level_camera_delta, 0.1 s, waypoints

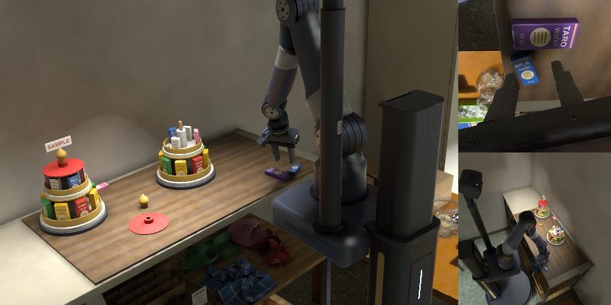R 135 816 1697, 15 95 27, -88 0 48, 42. Base. Camera 890, -3 42 91, 100 6 0

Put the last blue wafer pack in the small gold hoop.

R525522508 B500501500
